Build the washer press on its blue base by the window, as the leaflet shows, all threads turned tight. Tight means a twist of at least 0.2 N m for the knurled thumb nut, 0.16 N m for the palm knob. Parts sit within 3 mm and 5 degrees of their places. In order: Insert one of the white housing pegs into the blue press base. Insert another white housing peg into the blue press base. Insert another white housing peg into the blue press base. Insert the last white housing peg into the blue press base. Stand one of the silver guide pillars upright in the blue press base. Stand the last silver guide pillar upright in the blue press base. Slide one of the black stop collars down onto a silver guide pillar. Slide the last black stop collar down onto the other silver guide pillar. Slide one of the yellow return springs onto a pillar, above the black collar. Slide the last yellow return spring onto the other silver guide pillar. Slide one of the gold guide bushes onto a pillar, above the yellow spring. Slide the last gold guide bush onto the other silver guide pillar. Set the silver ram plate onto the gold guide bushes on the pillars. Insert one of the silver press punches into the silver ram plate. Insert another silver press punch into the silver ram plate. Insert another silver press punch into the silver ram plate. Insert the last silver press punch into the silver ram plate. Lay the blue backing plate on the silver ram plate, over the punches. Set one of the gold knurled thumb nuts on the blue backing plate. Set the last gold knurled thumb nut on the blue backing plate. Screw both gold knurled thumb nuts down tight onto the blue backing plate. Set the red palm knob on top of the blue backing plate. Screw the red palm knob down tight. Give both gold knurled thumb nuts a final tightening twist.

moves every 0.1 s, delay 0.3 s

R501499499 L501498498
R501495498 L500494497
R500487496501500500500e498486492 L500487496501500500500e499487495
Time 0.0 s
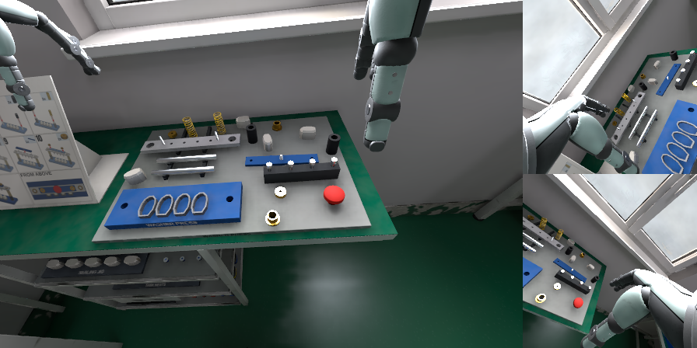C547 R519520289500600500526500596081t513490603i518589604m503590605e585486246 L431524319500600500473500404081t513510603i518411604m503410605e375524263 E516531

R500478495e497474486 L500478495e498474490
R500472494501500500500e496470486 L500472494501500500500e499465486
R500473496e496474489 L500473496e500464486
R501478500e497477492 L501478499e500466487
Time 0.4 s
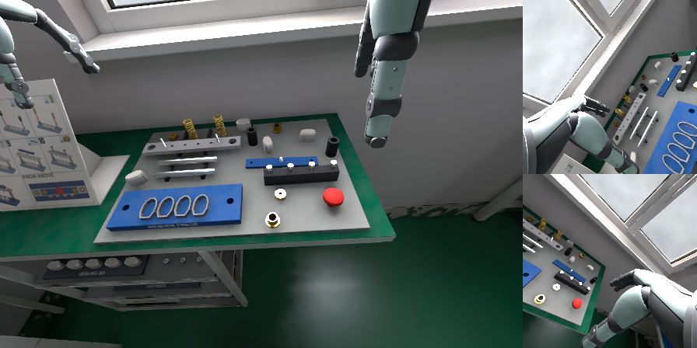C547 R519520290500600500527499596081t513490603i518589604m503590605e585487245 L431524320500600500473500404081t513510603i518411604m503410605e375525264 E516531

R502481502e498478494 L501480501e500466487
R502481502e498478494 L501481502e501465486
R501481500e497478494 L501481500e502463485
R501486500e498480496 L501485499500500500500e502465485
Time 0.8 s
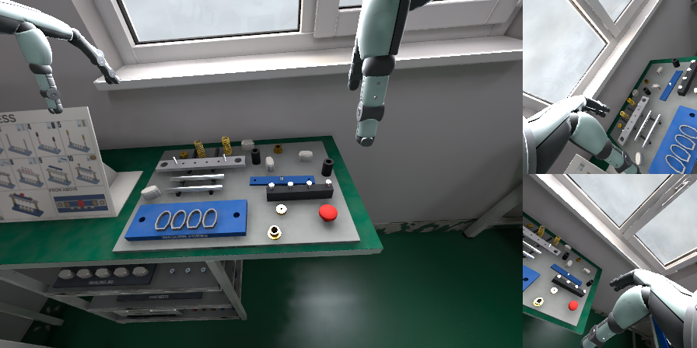C543 R522522297500600501527499596081t513490603i518589604m503590605e585487247 L434526327500600501473501404081t513510603i518411604m503410605e378523267 E516531

R502494501499500500500e499487499 L501493500e502473489
L501499501
L501500501500500500500
hold
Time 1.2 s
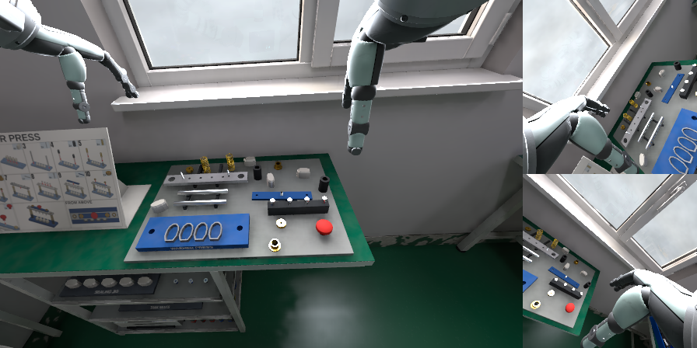C540 R524527304500600501527499596081t513490603i518589604m503590605e586489249 L436531335500600500472500404081t513510603i518411604m503410605e380519267 E516531

hold
hold
R500498496500500501500
R499500496499500503500
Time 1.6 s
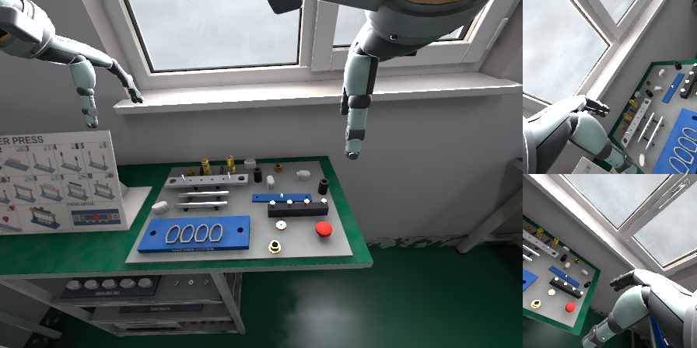C540 R524528305500600499527501596081t513490603i518589604m503590605e586488250 L436533336500600500472500404081t513510603i518411604m503410605e380516265 E516531

R496504496497500507500e504503502
R493507494495501511500e505504502
R490508491492502515500e508507503
R486508488489503519500e510509503
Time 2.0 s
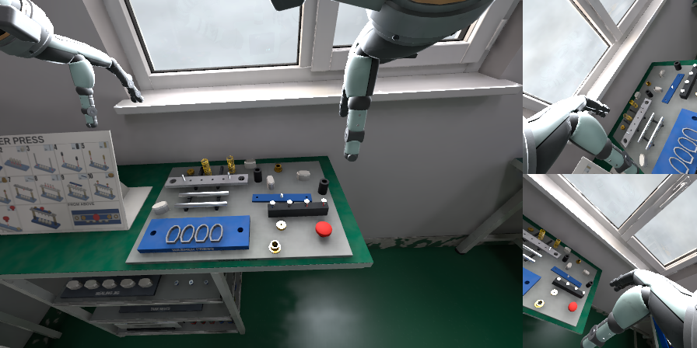C540 R523529304497600498527503596081t513490603i518589604m503590605e586489250 L436532336500600500472500404081t513510603i518411604m503410605e380517266 E516531

R483507486487504524500e512510503
R480505483484506528500e515512503
R477500482480509532500e516514503
R476493482476512536500e518517503
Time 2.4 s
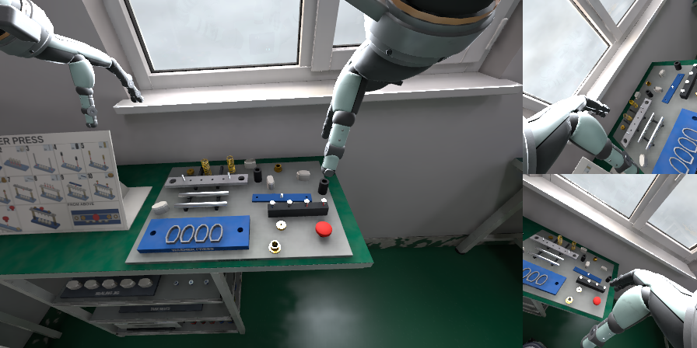C540 R517533300472595485528523593081t513490603i518589604m503590605e590491251 L436532336500600500472500404081t513510603i518411604m503410605e380517266 E516531

R477484484473516539500e519518502
R480475488469520541500e521519500
R485467495464523543500e521521499
R493461505459526544500e521522498
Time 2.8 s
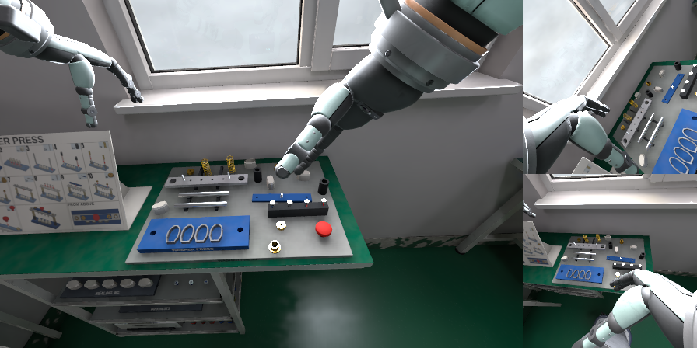C540 R505531292427560468519563575081t513490603i518589604m503590605e596497252 L436532336500600500472500404081t513510603i518411604m503410605e380517266 E516531

R504459516455528544500e521523497
R516460527451529544500e521523495
R529468537447530544500e521524493
R541481545444531543500e520523491
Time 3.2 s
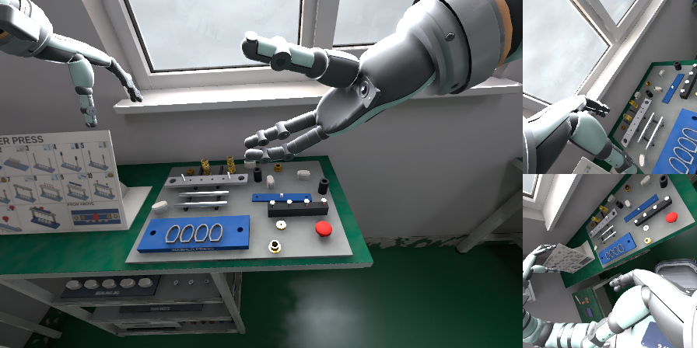C540 R498514293402487488485596525081t513490603i518589604m503590605e605505251 L436532335500600500472500404081t513510603i518411604m503410605e380517266 E516531

R550497548442531541500
R557513545442531540500
R560530539442531539500
R560544530443530537500e514517486
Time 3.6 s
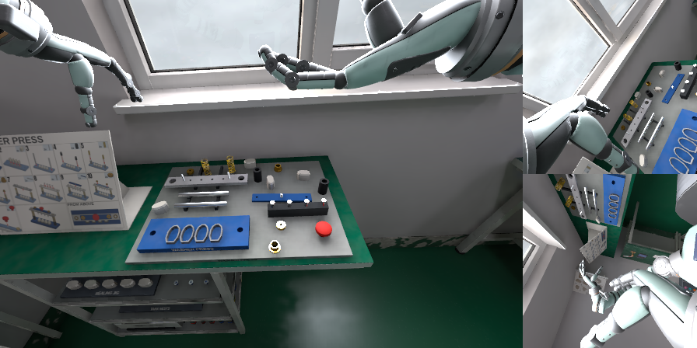C540 R513502313437451560427563475081t513490603i518589604m503590605e614514247 L436532335500600500472500404081t513510603i518411604m503410605e380517266 E516531

R556555518445529534500e513518487
R550561504448529531500e511516487
R544563492450528528500e510512485
R537561482453526524500e508509486
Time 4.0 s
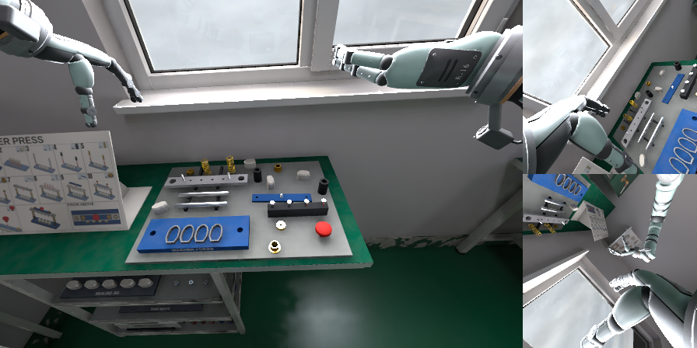C540 R541520331492507599401491493081t513490603i518589604m503590605e621522241 L436532336500600500472500404081t513510603i518411604m503410605e380517266 E516531

R529555473457524520500e506508488
R522548468461521517500e505505488
R517540467466519514500e504507491
R512531468470516511500e503505493
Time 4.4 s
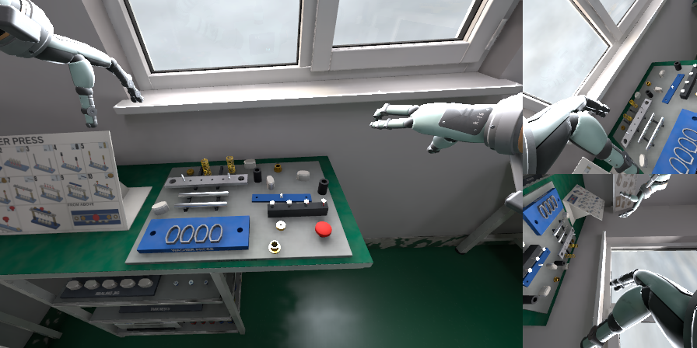C540 R559550325511574567419468549081t513490603i518589604m503590605e625528235 L436532336500600500472500404081t513510603i518411604m503410605e380517266 E516531

R509525471475513509500e501503495
R506518475480511507500e501503496
R503512480485508505500e501502497
R502506487490504502500e501501499
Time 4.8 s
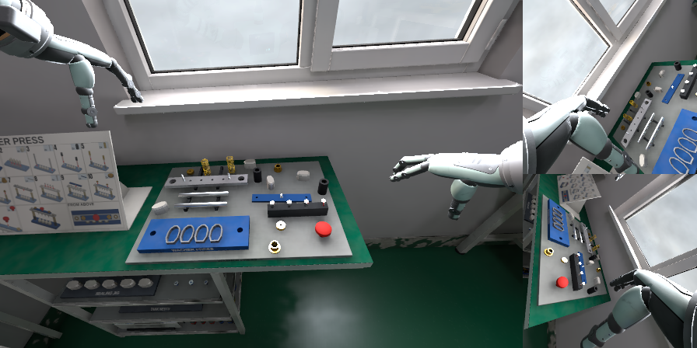C540 R566568310505598520442486580081t513490603i518589604m503590605e628531229 L436532336500600500472500404081t513510603i518411604m503410605e380517266 E516531

R501502493495502501500
hold
hold
hold
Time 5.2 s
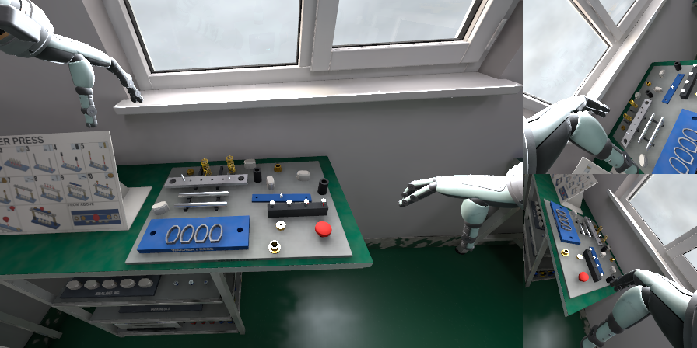C540 R568573302500600500451500587081t513490603i518589604m503590605e628532227 L436532336500600500472500404081t513510603i518411604m503410605e380517266 E516531

hold
hold
R500497498
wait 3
B501502504
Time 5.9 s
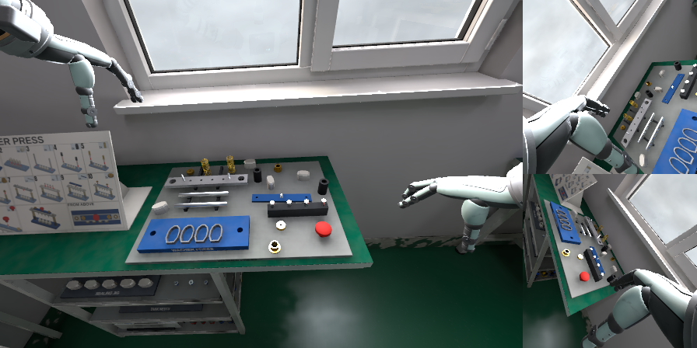C540 R568573302500600500451500587081t513490603i518589604m503590605e628531227 L436532336500600500472500404081t513510603i518411604m503410605e380517266 E516531

B506510516
B513522533
B519532548
B523538557
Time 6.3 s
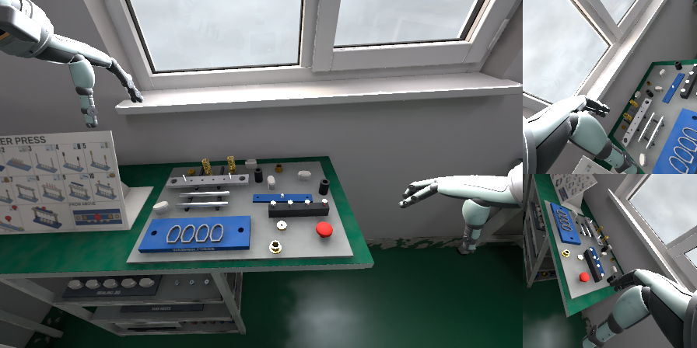C540 R567573302499600500451500587081t513490603i518589604m503590605e628531226 L436532336500600500472500404081t513510603i518411604m503410605e380517267 E516531

B524540560
B522538557
B517531547
R503497493501500500500 B512521532
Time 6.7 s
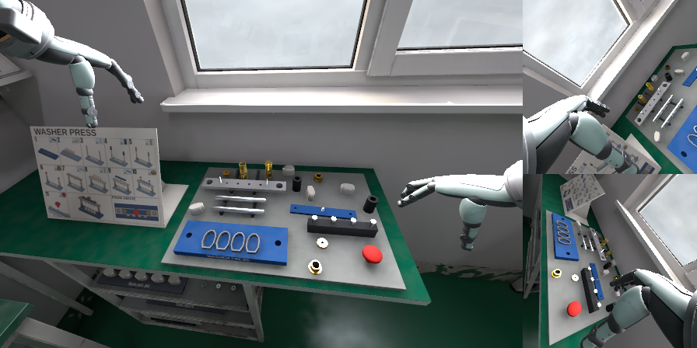C540 R567573302500600499451500587081t513490603i518589604m503590605e630531222 L436533336500600500473500404081t513510603i518411604m503410605e382517266 E516531

B505509515
hold
hold
R502499499
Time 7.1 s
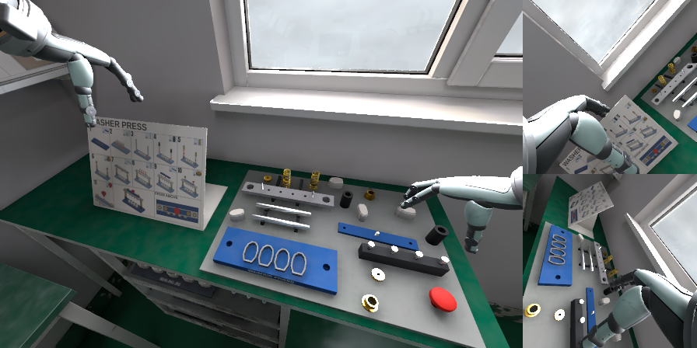C541 R568573301501600500451501587081t513490603i518589604m503590605e631531223 L437532335501600500472500404081t513510603i518411604m503410605e382517265 E516531

hold
hold
hold
hold
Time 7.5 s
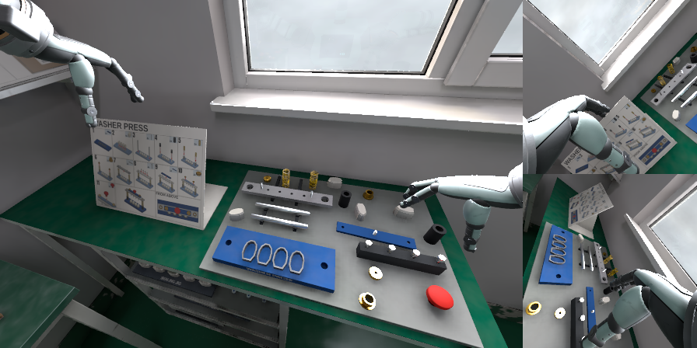C540 R568573302500600500451500587081t513490603i518589604m503590605e627531227 L436532336500600500472500404081t513510603i518411604m503410605e379517266 E516531

hold
hold
E499501
E484506
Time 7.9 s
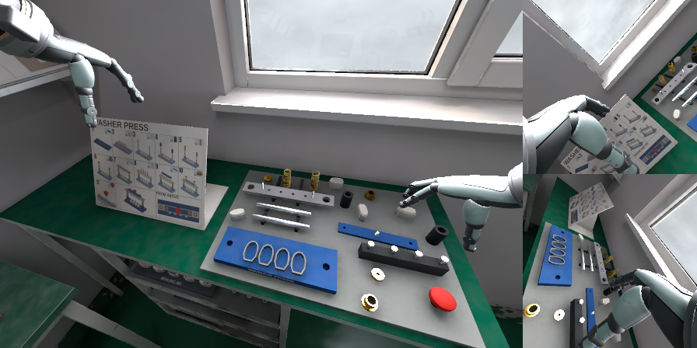C540 R568573302500600500451500587081t513490603i518589604m503590605e628531226 L436532336500600500472500404081t513510603i518411604m503410605e380517266 E516531

E456517
E428528
E413534
E419531
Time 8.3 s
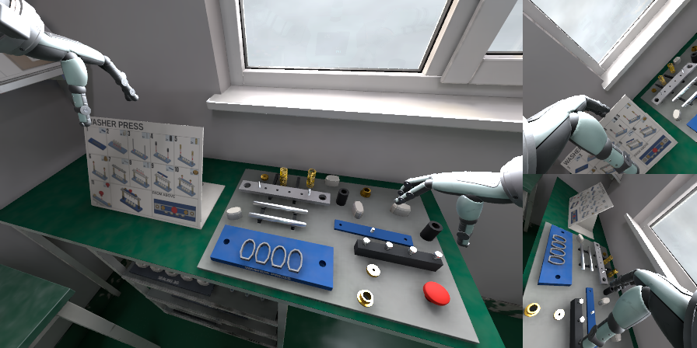C541 R565573304500600500448500586081t513490603i518589604m503590605e628531231 L432532333500600500476500403081t513510603i518411604m503410605e379516262 E514532

E445521
hold
hold
hold
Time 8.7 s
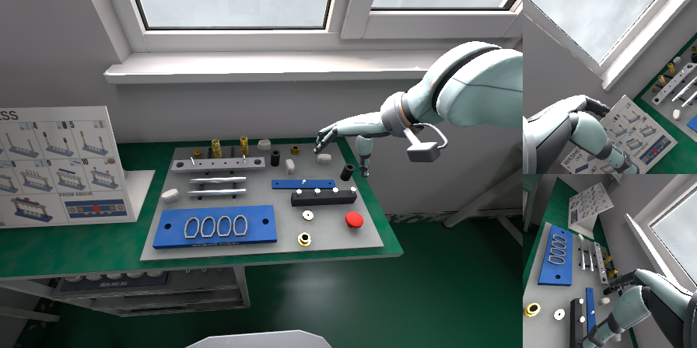C549 R536570324500600500423500563081t513490603i518589604m503590605e620528276 L401529306500600500510500400081t513510603i518411604m503410605e374514221 E494540

hold
hold
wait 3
Li501500500
Li502500500m501500500
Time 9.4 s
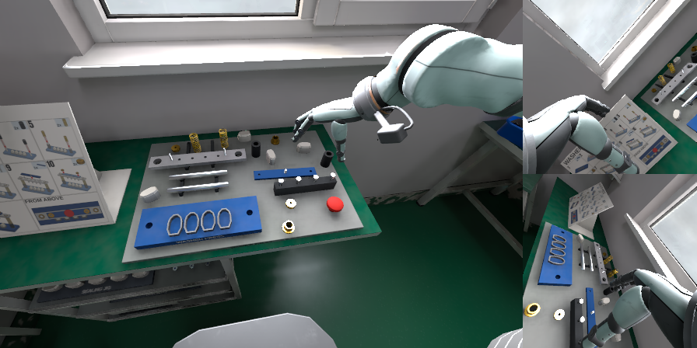C550 R530570326500600500419500558081t513490603i518589604m503590605e617528284 L396529300500600500516500401081t513510603i519411604m504410605e375513213 E491541

Lm502500500
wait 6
Ri501500500
Ri502500500m501500500
Rm502500500
hold
hold
hold
hold
hold
R500505500e500511504 L500505500e502502500
R500514500499500500500e500525508 L500514501499500500500e501511502
R500521501e501533509 L500520501e500520503
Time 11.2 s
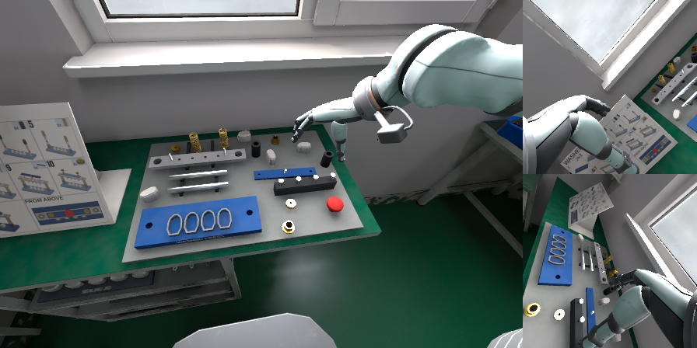C550 R530570326500600500419500558081t513490603i520589604m505590605e617528284 L396529300500600500516500401081t513510603i520411604m505410605e375513213 E491541

R500521501e501533508 L501521501e503518499
R501517499e502530507 L501516498e511508491
R501507496501500500500e502521504 L501507494501500500500e517495485
R501498495e501510502 L501498493e515489487
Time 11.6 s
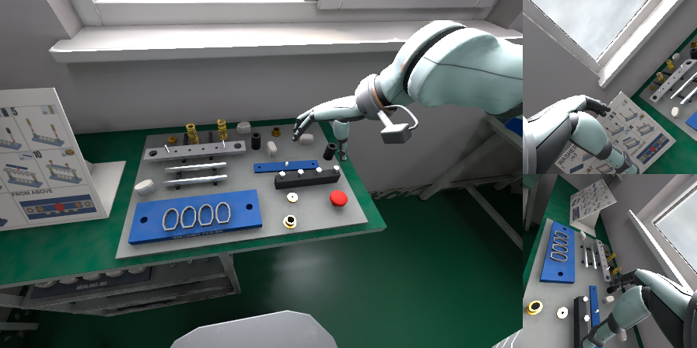C552 R530570323500600499419501558081t513490603i520589604m505590605e618529282 L397529298500600499516499401081t513510603i520411604m505410605e376511210 E491541

R501496496 Le507491495
L500499497
hold
hold
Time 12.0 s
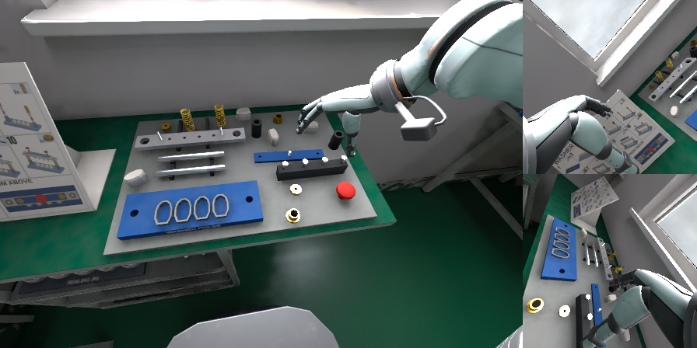C554 R531566318500600500419500559081t513490603i520589604m505590605e619531279 L398525292500600500516500401081t513510603i520411604m505410605e382504201 E491541

Le495505504
Le486516511
Le479526518
Le480528520
